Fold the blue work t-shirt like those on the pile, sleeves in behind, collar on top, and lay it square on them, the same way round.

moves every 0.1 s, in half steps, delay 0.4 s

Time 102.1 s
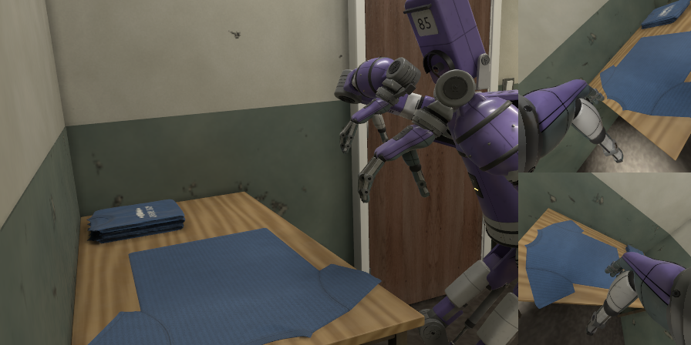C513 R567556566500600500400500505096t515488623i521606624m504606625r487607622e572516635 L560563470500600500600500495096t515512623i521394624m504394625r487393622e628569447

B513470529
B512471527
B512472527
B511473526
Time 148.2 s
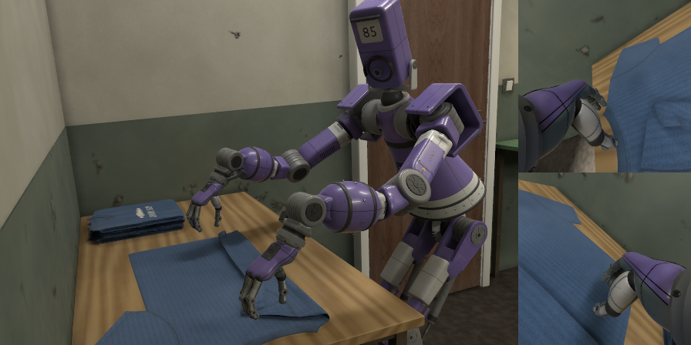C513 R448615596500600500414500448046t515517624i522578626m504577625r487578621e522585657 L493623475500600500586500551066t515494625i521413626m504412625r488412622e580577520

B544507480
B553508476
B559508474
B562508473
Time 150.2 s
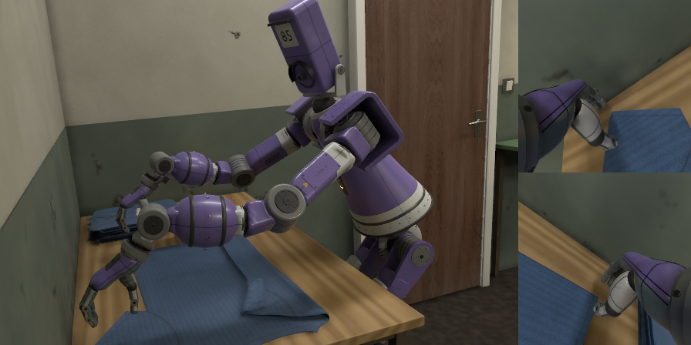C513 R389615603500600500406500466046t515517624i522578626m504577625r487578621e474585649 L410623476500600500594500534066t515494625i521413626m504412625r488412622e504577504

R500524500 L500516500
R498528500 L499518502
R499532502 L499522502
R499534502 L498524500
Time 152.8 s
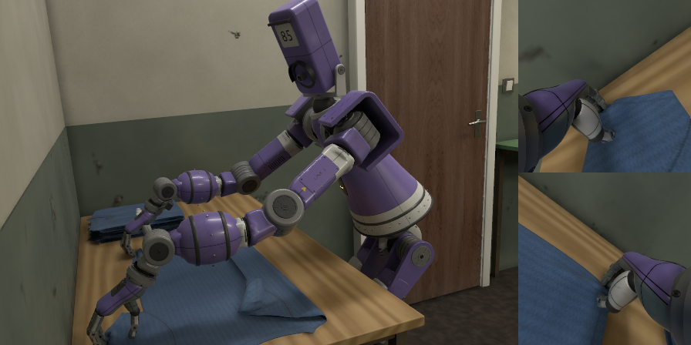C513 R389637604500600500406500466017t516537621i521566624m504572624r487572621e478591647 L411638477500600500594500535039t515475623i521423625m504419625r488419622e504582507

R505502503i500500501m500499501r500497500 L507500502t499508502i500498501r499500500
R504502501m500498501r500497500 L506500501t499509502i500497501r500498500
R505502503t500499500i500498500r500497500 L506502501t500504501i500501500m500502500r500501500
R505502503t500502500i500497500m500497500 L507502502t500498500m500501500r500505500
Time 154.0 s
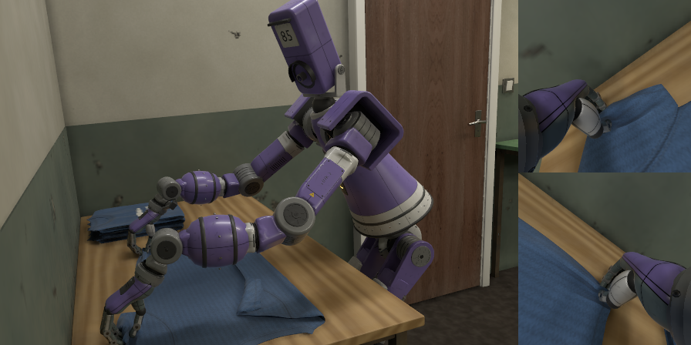C513 R392637605500600500406500466001t516543621i521559624m504560624r487559621e480593650 L415638479500600500594500535005t517457620i521440623m504435624r487435622e510586504

Rt501512495m500496499 Lt501493497i500507498r500502500
R502502501 L502500500t501492497i500508498m500503500r500503500
Ri500489497r500499500 Lt501491497
Rt501513495 Li500509497m500503499
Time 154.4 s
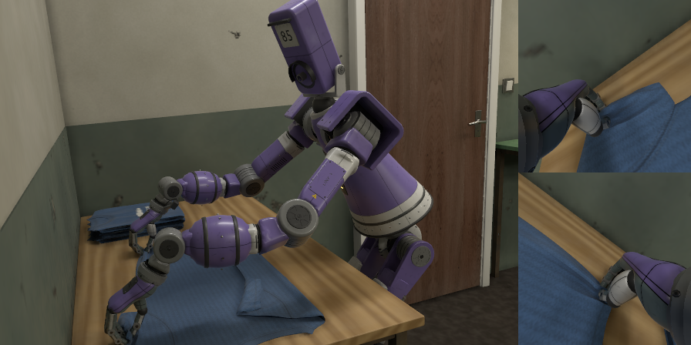C513 R393637606500600500406500466000t516543622i520559624m504558624r487557621e481594651 L416638479500600500594500535001t516456620i520440624m504439623r487439622e512587503

Rm501496499r500499500 Lt501490496m500504499r500502500
R500504500i499489496r500499500 Li500510497
Rt501514494m501495498r500499500 Lt500489496
Ri499488496m500495498r500499500 Li499510497
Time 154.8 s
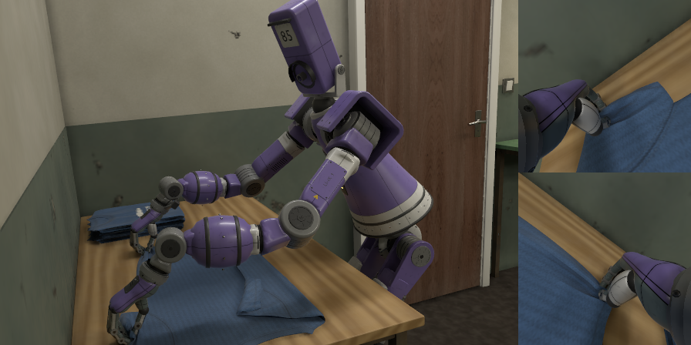C513 R393637606500600500406500466000t516543622i521558625m504558624r487555621e481594651 L417638479500600500594500535001t517456621i521441624m504440624r487442622e512588503

L500502502m500504499r500501500
Lt500488495i499511496
Lr500501500
Rt501515494r500499500 Lr500501500
hold
L500500500
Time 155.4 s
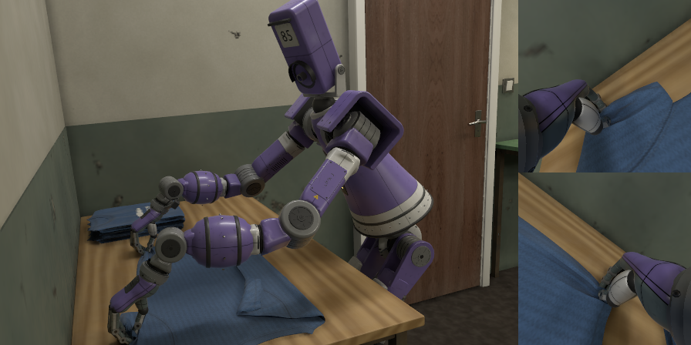C513 R393637606500600500406500466000t516543622i521558625m504557624r487554621e481594651 L417638480500600500594500535000t517456621i521441625m504441624r487444622e512588503

R500500500m500495498 L500494500
R500498500 L500486500m501504498
R500494500i499487495 L500480500
R500490502 L502476500499500502500
R500488502500500502500 L504474501
R500486502 L507474502
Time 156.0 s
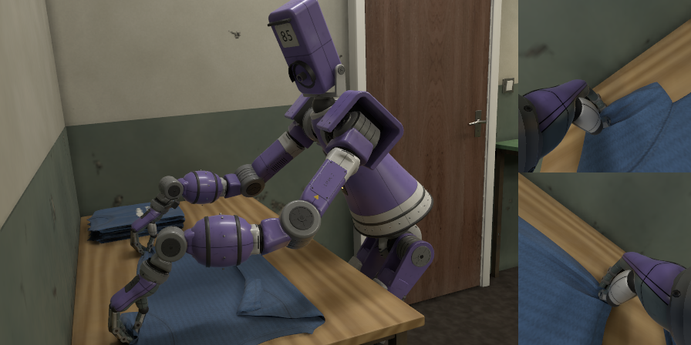C513 R393637606500600500406500466000t516543622i521558626m504557624r487553621e481594651 L417637480500600500594500535000t517456622i521441625m504441624r487445622e513588503

R502488501499500502500 L507472502
R502486501 L509470502500500502500
R504486501499500502500 L513466503
R507484502499500504500 L518464506499500502500
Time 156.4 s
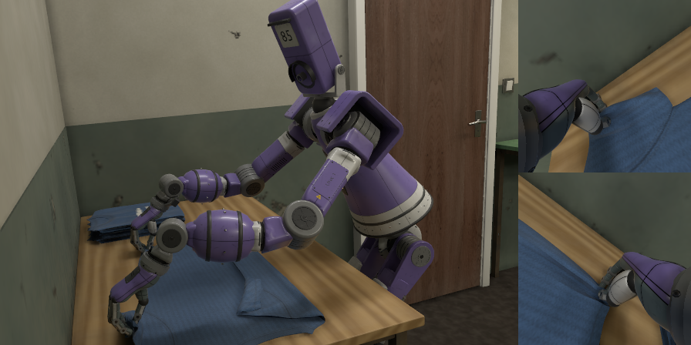C513 R394635606499600500406499466000t516543622i522558626m504557624r487553621e481594652 L418631480499600499594501535000t517456622i521441625m505442624r487445622e514587501

R509484504499500504500 L524460507499500504500
R510484506497500505500 L529460509499500504500
R514486505498500507500 L533460510499500504500
R515486504498500507500 L536464512499500504500
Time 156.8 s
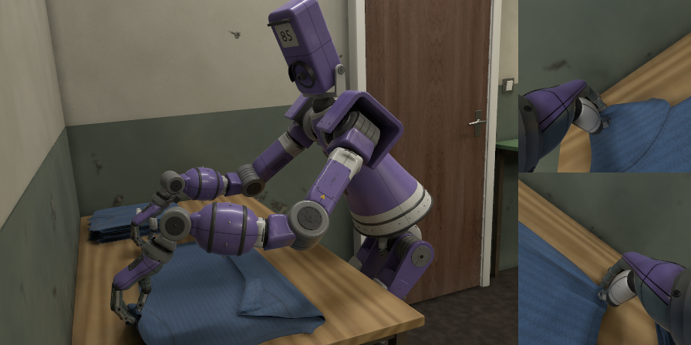C513 R394632606497600499406497466000t516543622i522558626m504557624r487553621e481595653 L420624481498600499594503534000t517456622i521441625m505442624r487445622e516587499

R516486506498500507500 L538468511499500504500e541498476
R514488507498500507500 L540472513499500506500
R516490508498500509500 L547476515498500507500
R518488508496500509500 L551478516498500507500
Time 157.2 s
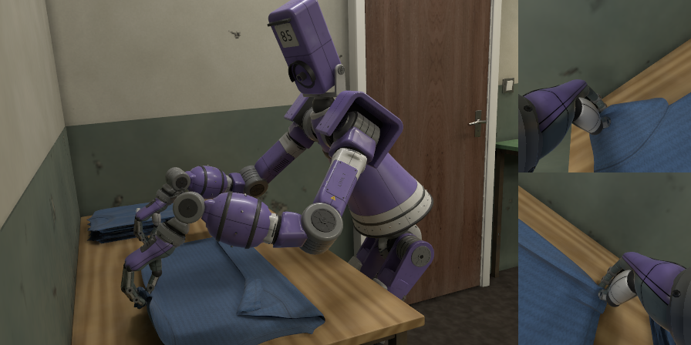C513 R397628607493600497406492466000t516543622i522558626m504557624r487553621e484597657 L427615483494600497594507535000t517456622i521441625m505442624r487445622e523588495

R521490509496500509500 L556478517498500507500
R521492509498500509500 L556482517498500507500
R521492509496500507500 L558486519498500507500
R521494509496500507500 L558490519499500506500
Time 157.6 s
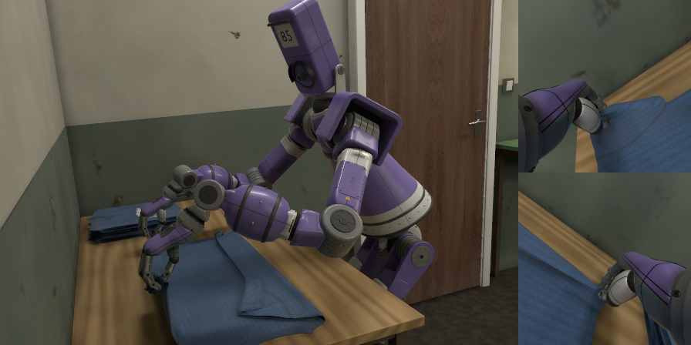C513 R400625609486599495407486466000t516543622i522558626m504557624r487553621e488599661 L436609486488599495593512534000t517456622i521441625m505442624r487445622e533588490

R521498509498500509500e525508525 L554496518499500506500
R520502507496500509500 L551502516498500507500
R520504507496500509500 L551508516498500507500
R521504509496500509500 L551512516498500507500
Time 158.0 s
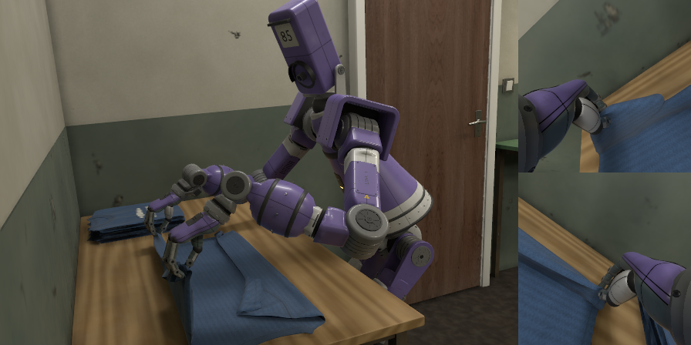C513 R404623611480598492408479467000t516543622i522558626m504557624r487553621e493603666 L448605490483598493592519534000t517456621i521441625m505442624r487445622e546588486

R521504509496500509500 L549516517498500507500
R520508507498500509500 L545518516498500507500
R518508508498500509500 L545520514497500505500
R518508506496500509500 L543522514497500505500
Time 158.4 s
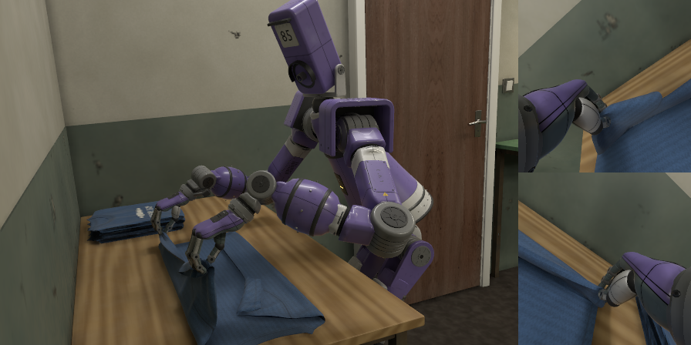C513 R409624613473596490410471467000t516543622i522558626m504557625r487553621e499605670 L460606494477597492591525533000t517456621i521441625m505442624r487445622e560587485

R518508506498500509500 L539522515498500507500
R516508506498500507500 L536520512499498506500
R514508505498500507500 L533522510499498504500
R514508505498500507500 L529524511497500505500
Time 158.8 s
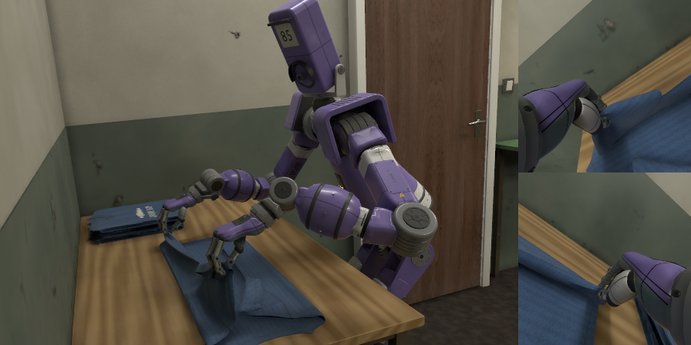C513 R413625614466593488412464468000t516543622i522558626m504557625r487553621e506607674 L470610498472595490590530532000t517456621i521441625m505442624r487445622e573590488

R512510505498500507500 L527526510497500505500
R512510505498500507500 L527526510497500505500
R509510504 L525526508
R509508502499500504500 L523526509499500504500
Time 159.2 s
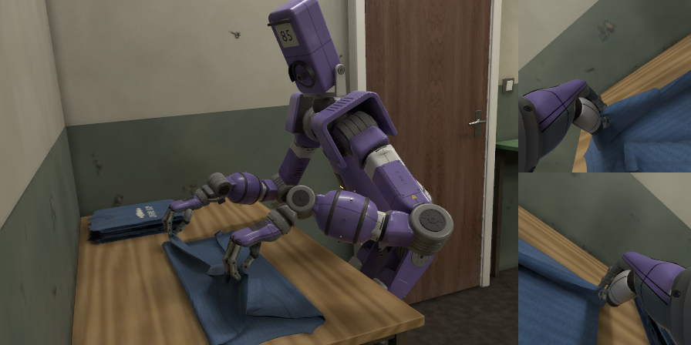C513 R416626615461591486414459469000t516543622i522558626m504557625r487553621e512609676 L477614500467594488588535533000t517456621i521441625m505442624r487445622e585593495

R507508502497500505500 L520526507499500504500
R507510504499500504500 L518524508499500502500
R507510502499500504500 L516524506499500502500
R506508501 L514522505499500504500
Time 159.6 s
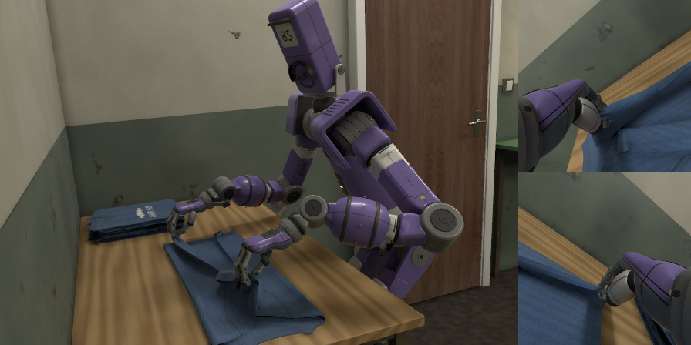C513 R418628616457589484416455469000t516543622i522558626m504557625r487553621e517611677 L483620502464592487587538532000t517456621i521441625m505442624r487445622e594595503

R507508502499500502500 L511520503
R504506501 L509518504
L505510503
hold
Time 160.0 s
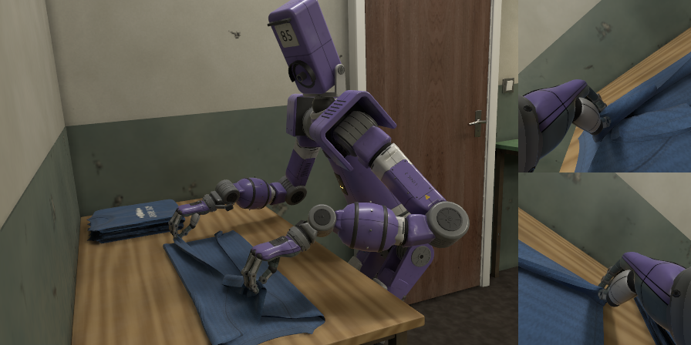C513 R420630617454587483418451470000t516543622i522558626m504557625r487553621e520612677 L486625504462591486586541531000t517456621i521441625m505442624r487445622e600596510

hold
R500500502500500502500
hold
R500500500
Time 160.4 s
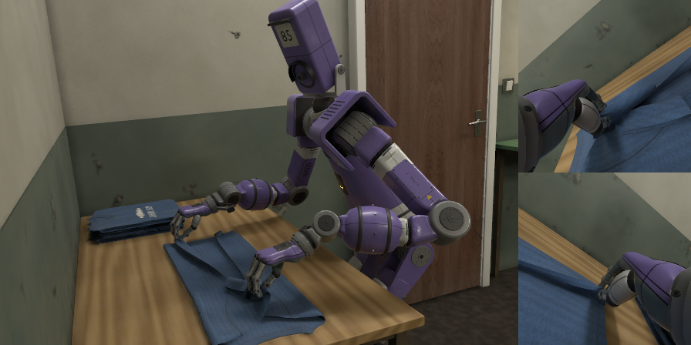C513 R421631617454587483418450470000t516543622i522558626m504557625r487553621e522612677 L488628504461591486585542531000t517456621i521441625m505442624r487445622e603597514

L500500500499500502500
hold
L502500500500500500500
hold
L500500500
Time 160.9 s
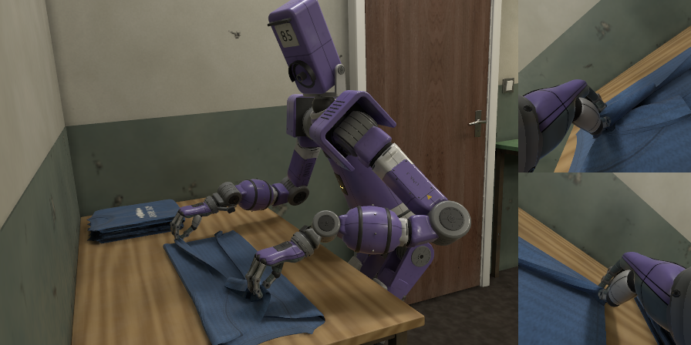C513 R421631617453587483419450470000t516543622i522558626m504557625r487553621e522613677 L488628505461591486585542531000t517456621i521441625m505442624r487445622e603597514

hold
hold
hold
hold
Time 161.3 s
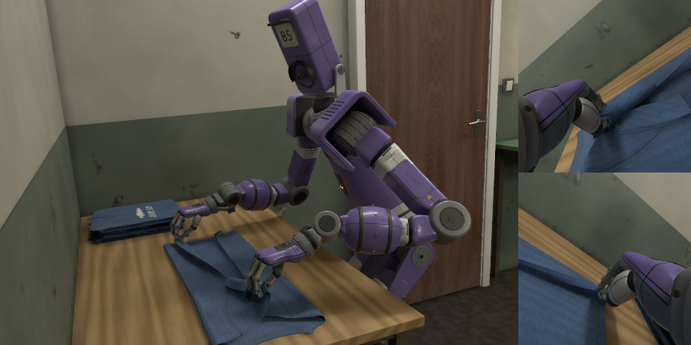C513 R421631617453587483419450470000t516543622i522558626m504557625r487553621e522613677 L488628504460591485585542531000t517456621i521441625m505442624r487445622e603597514

R507502502501500494500t501513494i499488495 L509500502499500504500t500489496m500504499
R514502505503500489500t500505498i499493497m500498499r500503500 L516500506496500509500t500498499i500506498m500501500r500497500
R516500506503500489500t499492501i499502499m500505500r500509500 L520500507495500512500t499510502i500498500m500496501r500492500
R514500505504500491500t499491502i499502500m500503501r500507500 L518500506495500512500t498512503m500497501r500493500
R514502505505500488500t499484502i500509501m500509501r500510500 L515500504497500511500t498517503i500492501m499492501r500491500
R514502505503500489500t499492502i500504501m500503501r500504500 L514500505497500511500t499508501i500496500m500497500r500497500
R512502505504500491500t500492500i500507500m500507500r500507500 L514500505496500509500t500508500i500493500m500494500r500494500
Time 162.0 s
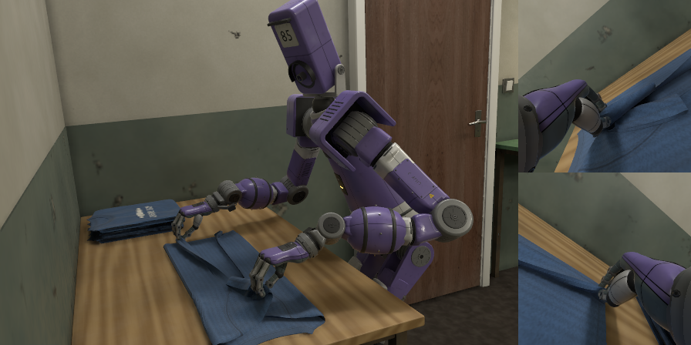C513 R423631618457589484416454469000t516543622i521558625m504557625r487554621e522612678 L490628505456589484583547530001t517457622i521441625m504441625r487443622e606597518

R512500505504500491500t500499500i500501500m500501500r500502500 L514500505496500509500t501500500i500499500m500499500r500499500
R511498503504500491500t500494500i500506500m500506500r500507500 L511500503498500509500t500505500i500494500m500494500r500494500
R511500502504500491500t500498500i500502500m500501500r500502500 L509500504498500507500t500502500i500498500m500498500r500498500
R509502504502500491500t500494500i500507500m500506500r500506500 L507498502498500507500t500507500i500494500m500494500r500494500
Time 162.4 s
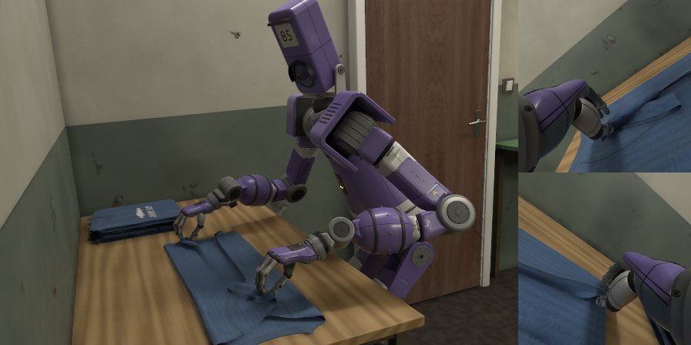C513 R426632619464593487413462468020t515529625i521564626m504564626r487564621e521611680 L493628506449584481579554529022t515472625i521435625m504435625r487435622e611596527

R509500504502500491500t500499500i500501500m500501500r500501500 L507498502498500507500t500502500i500499500m500499500r500498500
R509498504502500491500t500494500i500506500m500506500r500506500 L507498502498500507500t500506500i500494500m500494500r500494500
R511500503502500493500t500498500i500501500m500501500r500501500 L504496501t500502500i500498500m500498500r500498500
R509500504502500493500t500493500i500506500m500507500r500506500 L502496501499500502500t500506500i500493500m500494500r500494500
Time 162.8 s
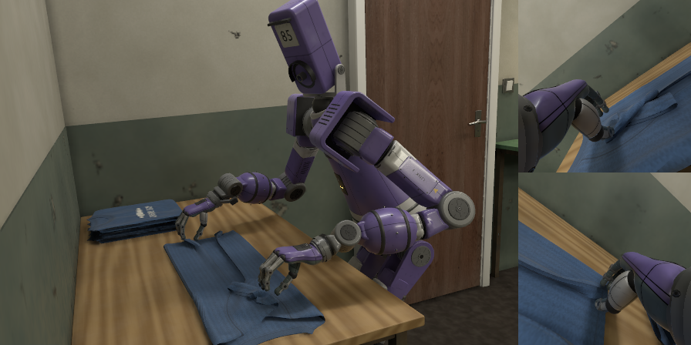C513 R428632620471595490411469467029t515525625i521569625m504569625r487570621e520610682 L496627507444580479575560527030t515476625i521430625m504430625r487430622e614596534

R509500502502500493500t500499500i500501500m500501500r500501500 L502496501499500504500t500502500i500499500m500499500r500499500
R507500502502500493500t500494500i500506500m500506500r500506500 L502496500t500505500i500495500m500495500r500495500
R507498502502500493500r500505500 L500496500
R507492502503500495500i500504500 L498492499
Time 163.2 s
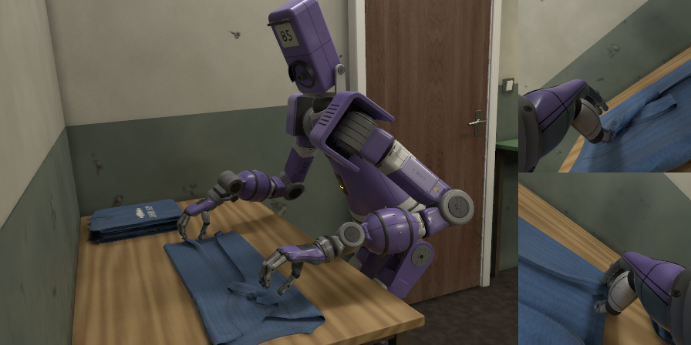C513 R431632621476597491409475467038t515520625i521573626m504573626r487574621e519609683 L497627507441578478573563526040t515481625i521426625m504425626r487425622e615596539

R507486502503500495500 L497486497
R507478502501500496500 L497482495
R505472503501500496500 L494480493
R505464503501500496500 L494476491
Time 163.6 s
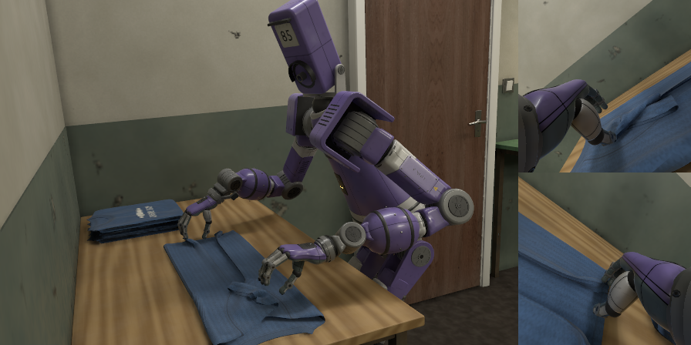C513 R433632622481598493408480466049t514515625i521579626m503579626r487580621e518608683 L497626508440577478572564526050t515486625i521421625m504420626r487420622e615596540

R504460501501500496500 L491472490
R504458501501500496500 L491470488
R504462501501500496500 L491472488
R502476501 L494484493e497496478
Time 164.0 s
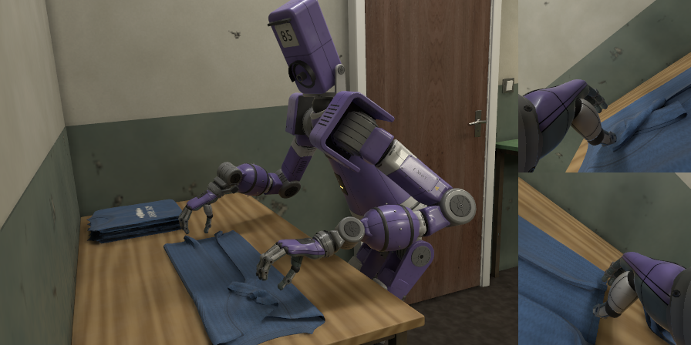C513 R434626622484599494407483466051t514514625i521580626m503580626r487581621e516607684 L496621506440577478572564526051t515486625i521420625m504420626r487419622e615595537

Le500498490
R500498500e495494505
hold
hold
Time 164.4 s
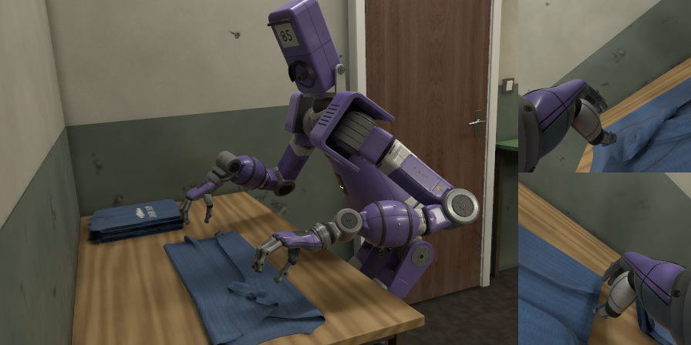C513 R435618622487599495407486466051t514514625i521580626m503580626r487581621e511604684 L494615504440577478572564526051t515486625i521420625m504420626r487419622e615594530

hold
B497501493
B494504481
B490508467
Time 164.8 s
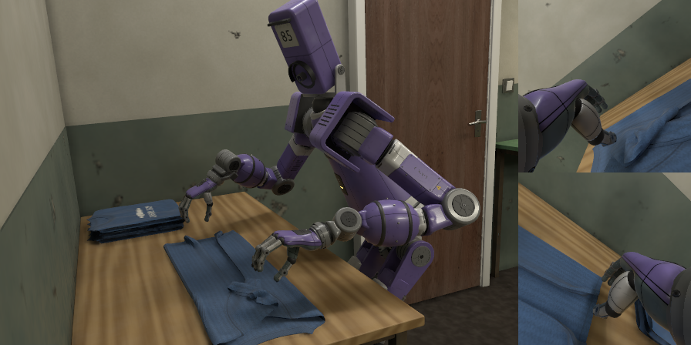C513 R435617623487599495407486466051t514514625i521580626m503580626r487581621e510604685 L494615504440577478572564526051t515486625i521420625m504420626r487419622e615593529

B486511454
B482513443
B480515436
B479516432
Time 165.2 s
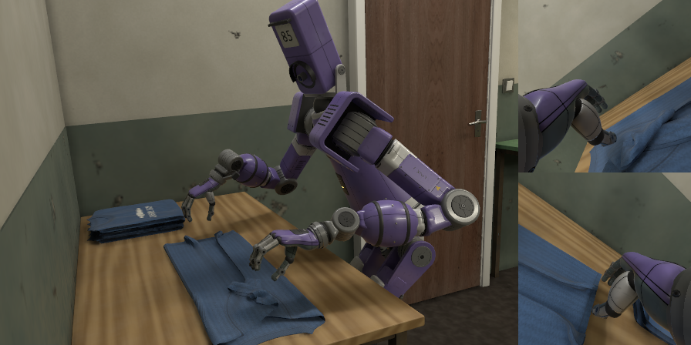C513 R438618627487599495406486470051t514514625i521580626m503580626r487581621e513604686 L492615506439577480573564524051t515486625i521420625m504420626r487419622e614593528

B478517427
R500500498 B478517427
B479517431
R498502500502500500500 B481515436
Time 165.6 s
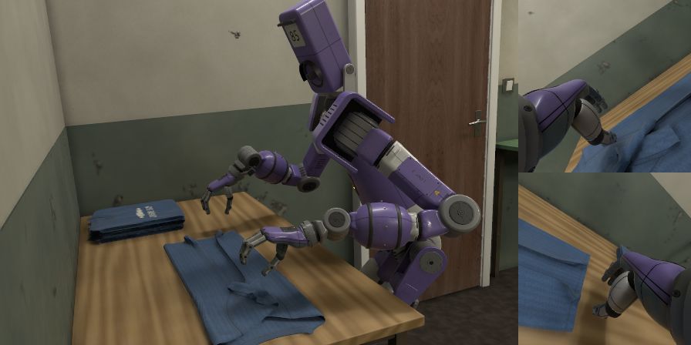C513 R456618647486599498402486490051t514514625i521580626m503580626r487581621e544604689 L484615517436577493576564508051t515486625i521420625m504420626r487419622e608593513

B483513442
R500500500 B486511453
B489509463
B493505477
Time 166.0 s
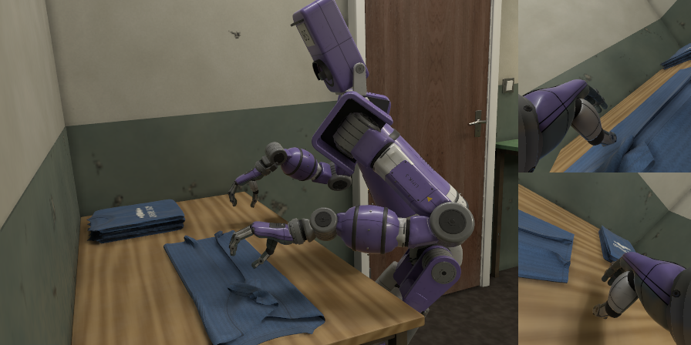C513 R477618661486599501401486509051t514514625i521580626m503580626r487581621e567604687 L479615529436577505576564493051t515486625i521420625m504420626r487419622e600593502

B497502490
hold
hold
hold
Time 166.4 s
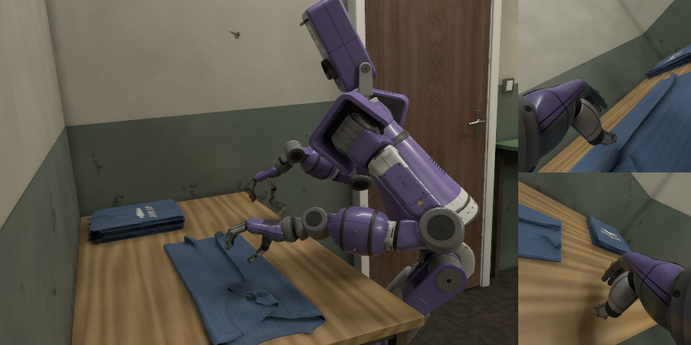C513 R492617669486599503403486522051t514514625i521580626m503580626r487581621e587604682 L477615538437577514575564483051t515486625i521420625m504420626r487419622e592593494

hold
hold
hold
R492500494500504498500t501498500i500501500m501502500r500501500 L488498511499504496500t500502500i500499500m500499500r500499500
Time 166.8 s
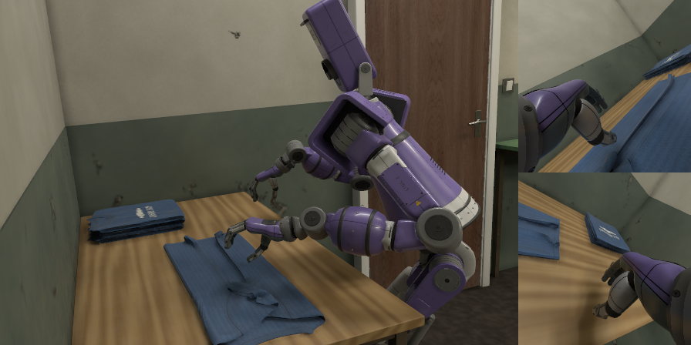C513 R493618670487599503404486523051t514514625i521580626m503580626r487581621e589604681 L476615538437577515575564482051t515486625i521420625m504420626r487419622e591593493

R484500485500510498500 L477496522498506492500
R478500478500514498500i500501500m500501500 L466498529498508490500
R476500477499514496500 L462496532497510488500
R475500475499514496500 L460494538495512489500
R473500474497516497500 L458496541495514487500
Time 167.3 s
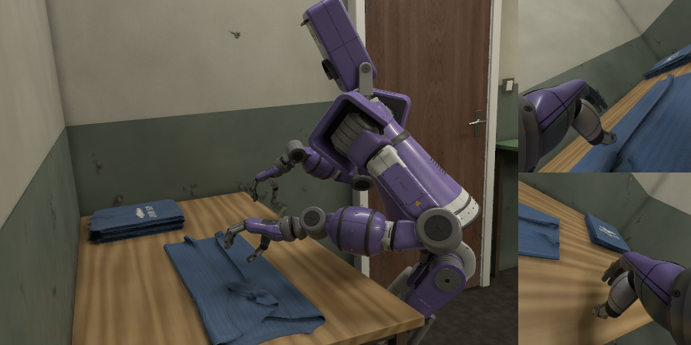C513 R493618669487599503404487524051t515514625i521580626m504580626r487581621e588604680 L476615539438577515575563481052t515486625i521420625m504420626r487419622e589594492

R473502472497518497500 L454496546496516484500
R470502470499518496500 L450496549496516484500
R470502470499518496500 L451498551495516487500
R472502468499518496500 L449496553493518487500
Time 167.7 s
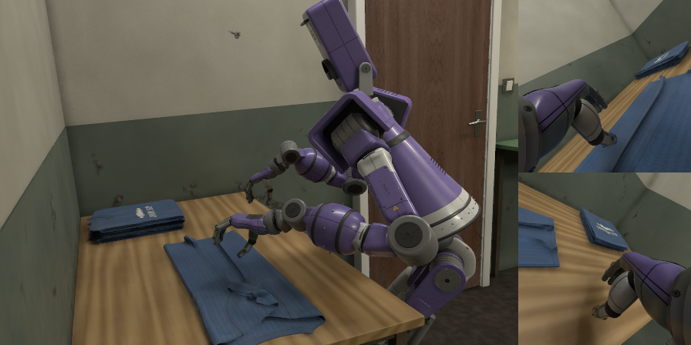C513 R488618664490599504407489534054t515512625i521581626m504581626r487582621e579607675 L468615547446582517578557474054t514488625i521419625m504419626r487419622e571595484

R472502468499518496500 L448496556492518485500
R471502466497518497500 L444496557492518485500
R473502465498516499500 L444498559492518485500
R474502467500516498500e460488481 L447498562492518485500
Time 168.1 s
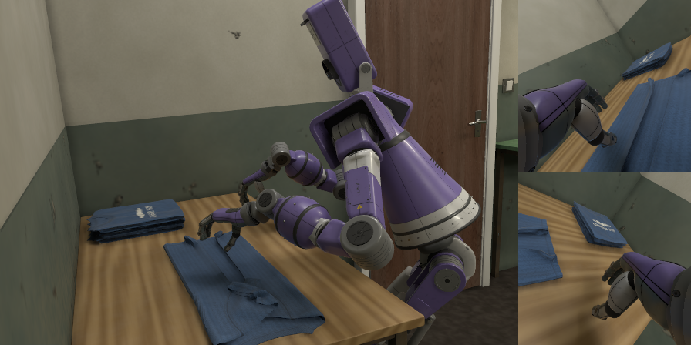C513 R481618658493600503412492547054t515512625i521581626m504581626r487582621e568608667 L458614557458589519580546463054t515488625i521419625m504419626r487419622e545592481

R476502469500516498500e461482491 L448500564493520487500
R478504470498514499500e467486483 L449502564493520489500
R478506468498512499500 L450506566491520490500
R480510470498512499500 L452512565491518490500
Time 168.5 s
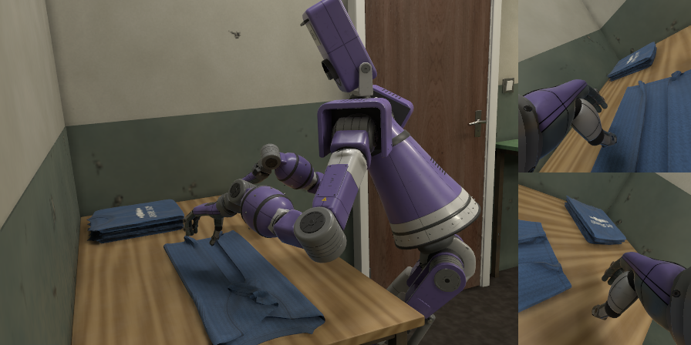C513 R475619650496600502419495558054t515512625i521581626m504581626r487582621e559608659 L446614569471594518579534450054t515488625i521419625m504419626r487419622e521588487

R481512472498512499500 L453516563491518490500
R483512471500512498500 L455518560491518490500
R485514473500510498500 L457520560492518492500
R486516477498508500500 L462522554492516494500
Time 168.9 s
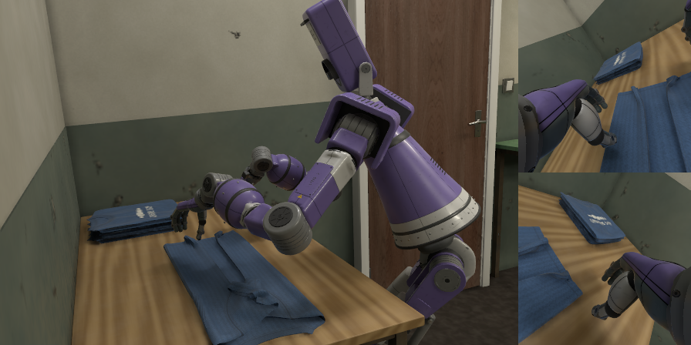C513 R470619643498600502426497567054t515512625i521581626m504581626r487582621e551605655 L435615582482597514574523437054t515488625i521419625m504419626r487419622e505588501

R489514478498508500500 L465522550490514494500
R490514478500508500500 L466520547490514494500
R491514480500506500500e489494490 L469520542493514496500
R492514483500504500500e489492498 L473520540493512498500
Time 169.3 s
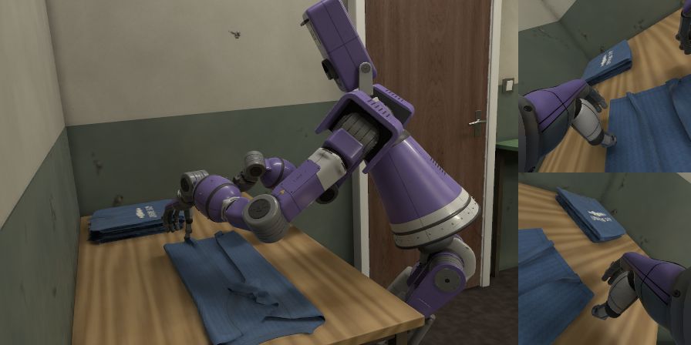C513 R466622637500600501432499574054t515512625i521581626m504581626r487582621e546604648 L425620595492599509566512426054t515488625i521419625m504419626r487419622e494587519

R493510487500504500500e492492500 L477518532495510497500
R495510489e492494500 L482514527495508497500
R498506492498502500500 L489508515
R500502498
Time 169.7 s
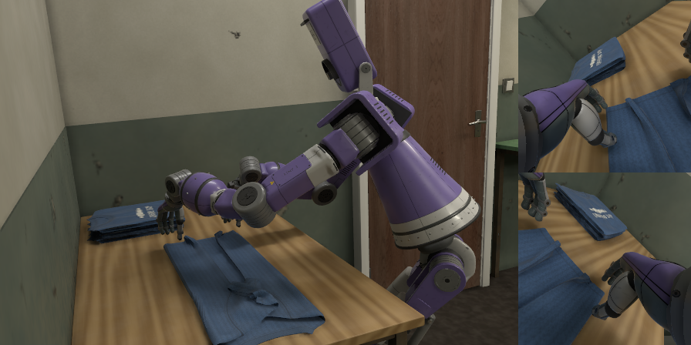C513 R464626632500600500437500577054t515512625i521581626m504581626r487582621e544604644 L418625605498600503558504419054t515488625i521419625m504419626r487419622e487583536

R500498500500500500500 L500500500500500502500
L500500500
hold
R500502500
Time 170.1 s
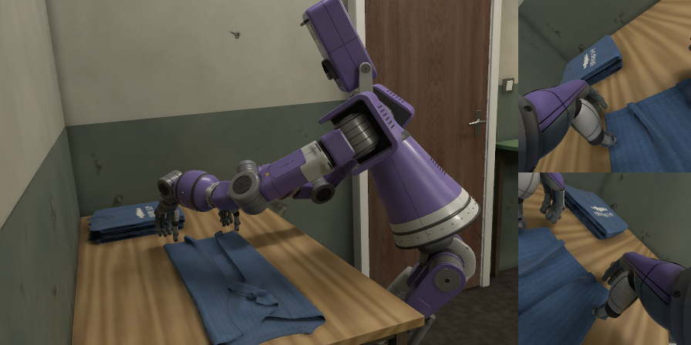C513 R463628630500600500438500579054t515512625i521581626m504581626r487582621e543603644 L414628611501600500553500415054t515488625i521419625m504419626r487419622e485578547

R500506500 L500506500
R500510500 L500512500
R500516500 L500516500
R500520502 L500518500
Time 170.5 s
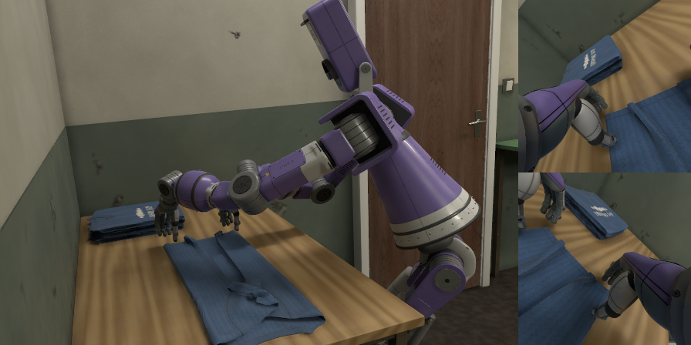C513 R463628630500600500438500579054t515512625i521581626m504581626r487582621e543602644 L414628611500600500553500415054t515488625i521419625m504419626r487419622e485578547

R500522502 L500520500
R500520502 L500520500
R500520502 L500520500
R500520502 L500520500
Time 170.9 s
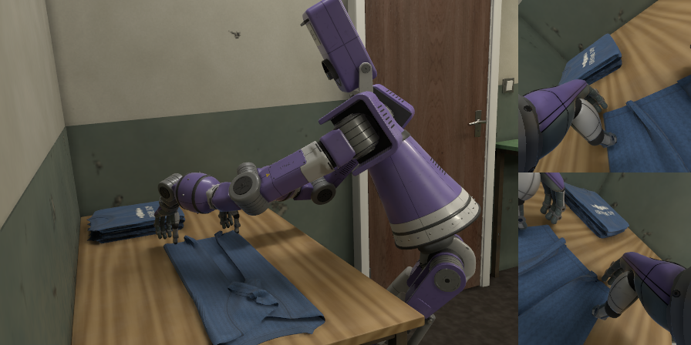C513 R463630630500600500438500579054t515512625i521581626m504581626r487582621e543603643 L414630611500600500553500415054t515488625i521419625m504419626r487419622e485579548

R500516500 L500516500
R500514500 L502512500
L502508500
Rt500501500
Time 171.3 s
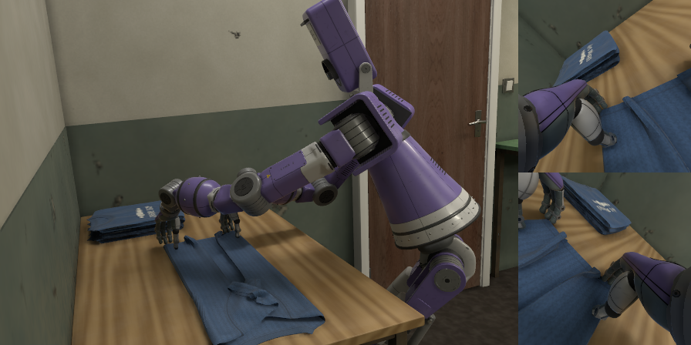C513 R463635630500600500438500579054t515512625i521581626m504581626r487582621e545604643 L414635611500600500553500415054t515488625i521419625m504419626r487419622e486580549

Ri500501500
Rm501500500 Lt501500500
Rt500503500i500498500m501498500r500498500 Lt501497500i500502500m500502500r500502500
R501506498t500508500i500496500r500494500 L500502498t501492499i500504500r500506500
